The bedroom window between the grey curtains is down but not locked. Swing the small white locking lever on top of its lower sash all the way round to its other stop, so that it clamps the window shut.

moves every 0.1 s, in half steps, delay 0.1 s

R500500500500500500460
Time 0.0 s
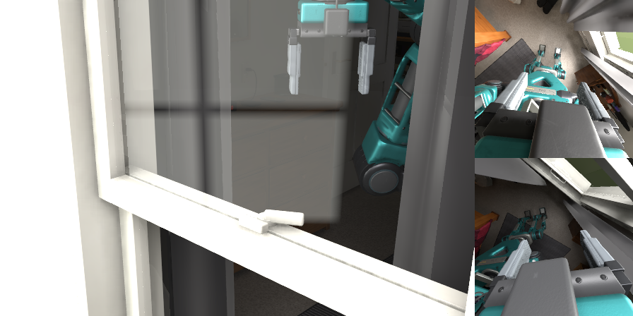C518 R538545466500600500400500500094e592526503 L623545468500600500400500500094e680526499

R496504486494504501460
R493510465487508503460
R487518444481514505460
R481524429474518507460e507508485
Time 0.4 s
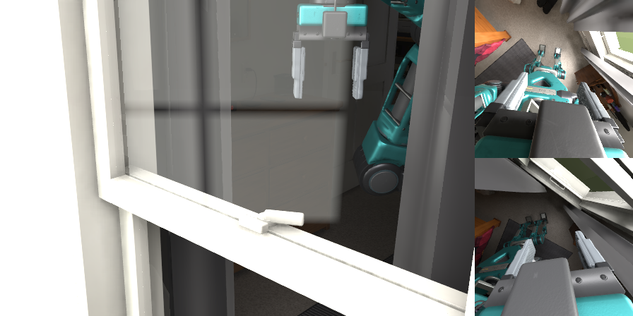C518 R537547459498600491400499506068e592527500 L623545468500600500400500500094e680526499

R479526422469520506460e510508488
R480528421468522507460e514510483
R480530421470522508460e518512481
R480530424471520507460
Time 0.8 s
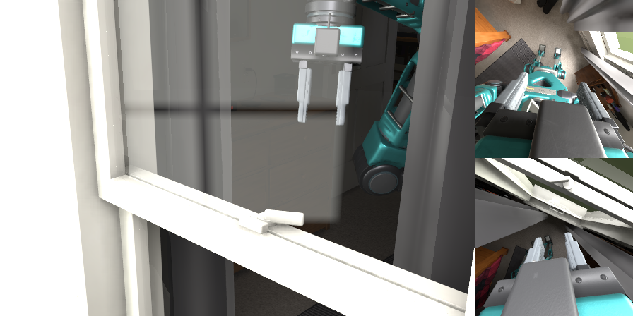C518 R532554442489595470403497523032e595529497 L623545468500600500400500500094e680526499

R479530425468520507500
R479532425468522507500
R483528436472518505500
R486522452481514505500e508506494
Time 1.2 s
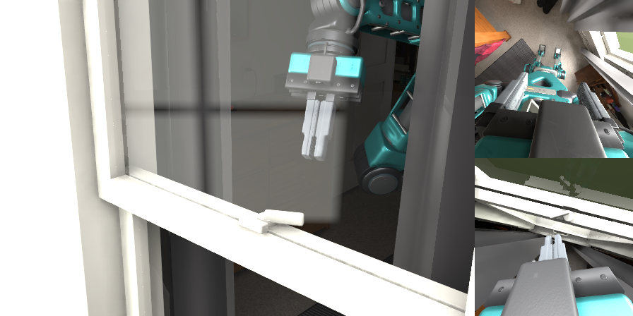C518 R527560426479585452408499538000e599533491 L623545468500600500400500500094e680526499

R490512471487508503500e502500504
Re502500504
R500500500
hold
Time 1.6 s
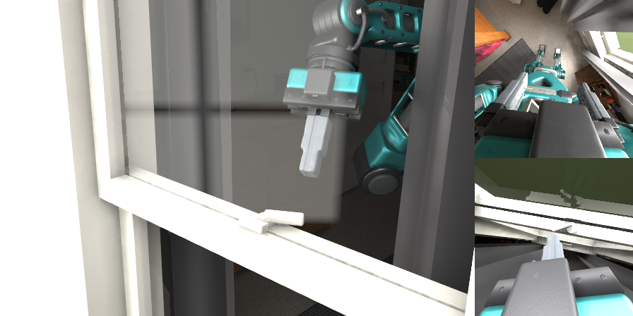C518 R526562422477582448409500541000e599533491 L623545468500600500400500500094e680526499

hold
R496504489
R489510473
R482520459
R479528451500498500500
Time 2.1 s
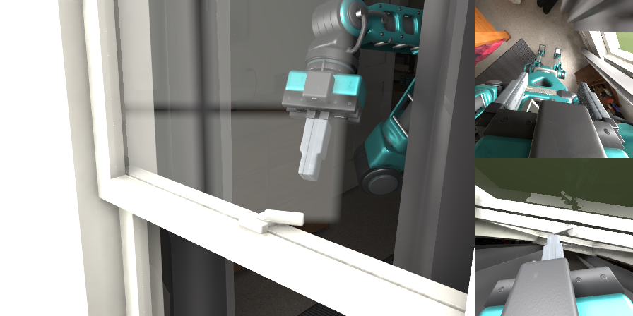C518 R525563418477582448409500541000e595534488 L623545468500600500400500500094e680526499

R480530455
R486532467499498502500e481506482
R491528482
R497520495
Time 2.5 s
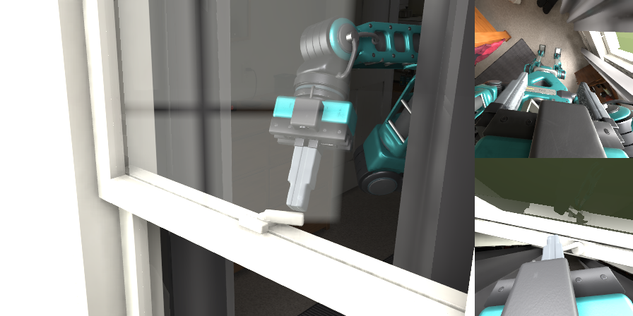C518 R521571409477582448408500540000e591536483 L623545468500600500400500500094e680526499

R503514503
R508508509
R511502517
R511502525500502500500
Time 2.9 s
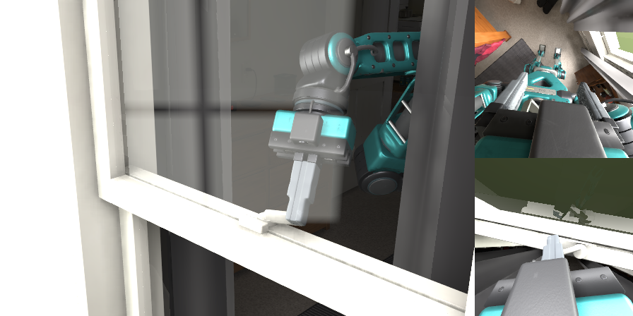C518 R522573410477582447408500540000e594535484 L623545468500600500400500500094e680526499

R507502529500504500500
R503502531
R497502531501504498500
R494502532501504498500
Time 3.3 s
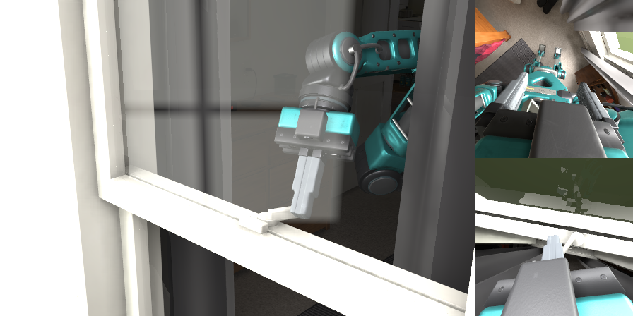C518 R523573417476582448409500542000e597535487 L623545468500600500400500500094e680526499

R492504532500504500500
R489504535e503490518
R489502538500504500500e502490520
R486502538e503492515
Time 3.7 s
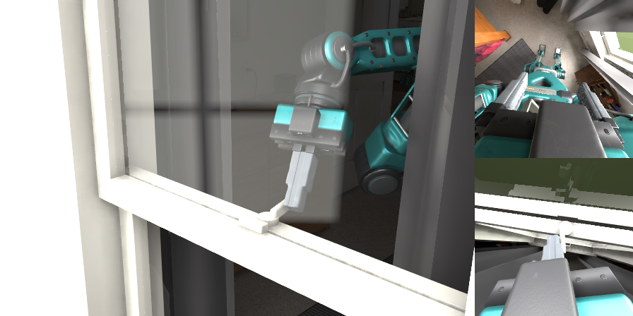C518 R521574424475582448410500544000e599533491 L623545468500600500400500500094e680526499

R485504534502502501500e498492512
R481504529
R479504519501502498500
R474500509
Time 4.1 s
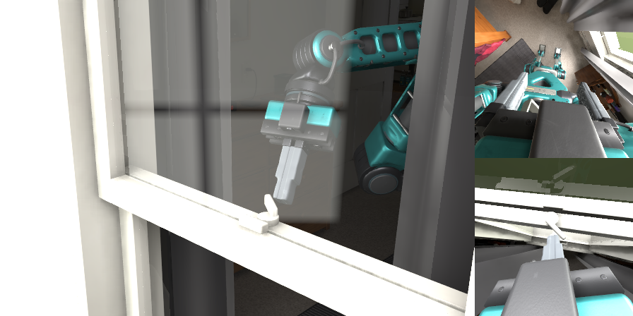C518 R517575431474582449411500546000e597531493 L623545468500600500400500500094e680526499

R476500501
R478500498
R483500496
R487500494
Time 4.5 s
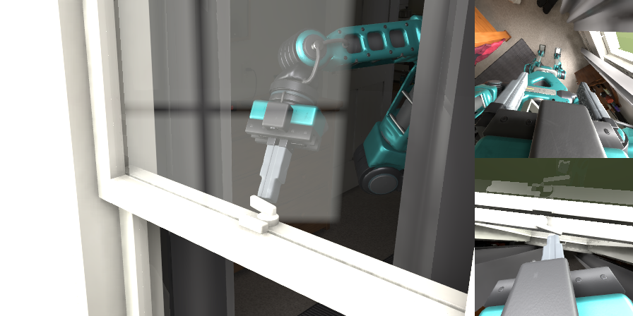C518 R513575432474582449411500546000e593531491 L623545468500600500400500500094e680526499

R492500494
hold
hold
R500500500499500502540
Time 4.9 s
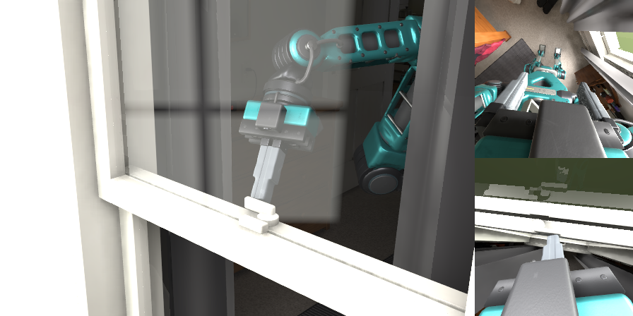C518 R511575431474582449411500546000e592531491 L623545468500600500400500500094e680526499

R505496504499498502540
R512490510500496500540
R523482516500496500540
R527474520500494500540
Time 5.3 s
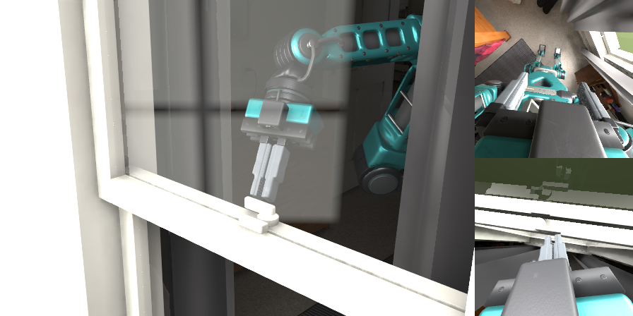C518 R513573432474582449410500545015e595530493 L623545468500600500400500500094e680526499

R527468517500492500540e514492527
R523464514500494500540e508492525
R521462510501494498540
R519460508500494500540
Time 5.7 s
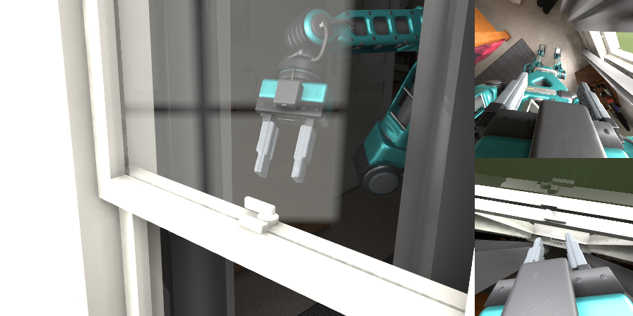C518 R519566436477582447408500540051e597529498 L623545468500600500400500500094e680526499

R515468507500494500539
R509476505500496500500
hold
R500498500
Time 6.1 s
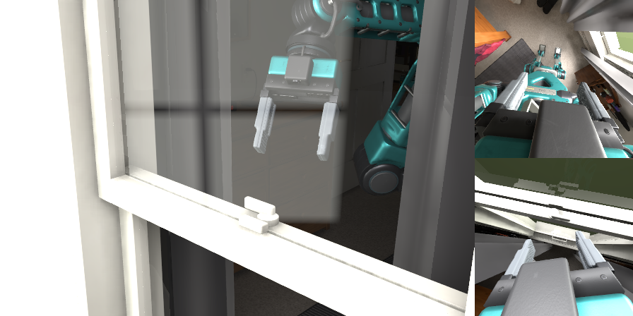C518 R522559437479582447407500537087e598528500 L623545468500600500400500500094e680526499

hold
hold
R500500500
hold
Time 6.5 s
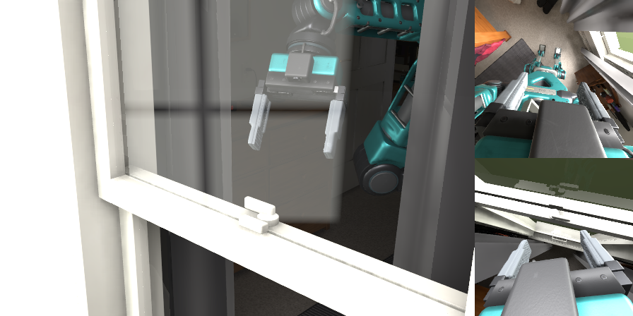C518 R522559437479582447407500537094e598528500 L623545468500600500400500500094e680526499

hold
hold
hold
hold
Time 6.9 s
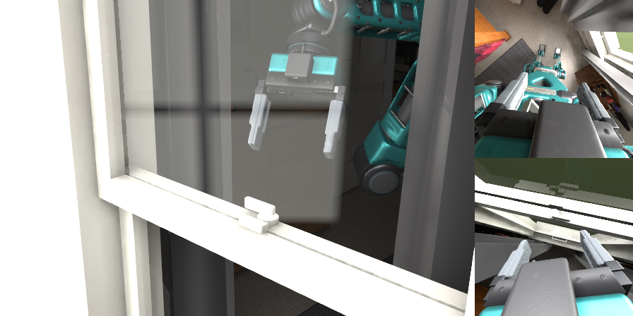C518 R522559437479582447407500537094e598528500 L623545468500600500400500500094e680526499

hold
hold
hold
hold
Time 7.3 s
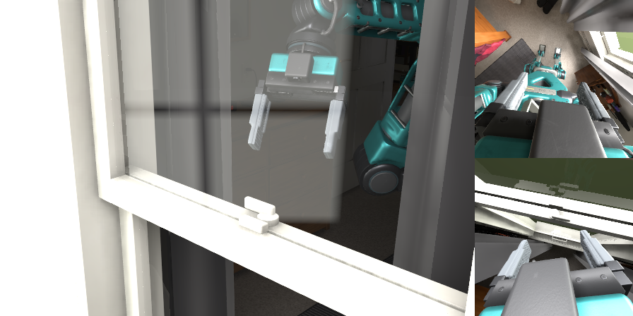C518 R522559437479582447407500537094e598528500 L623545468500600500400500500094e680526499

done
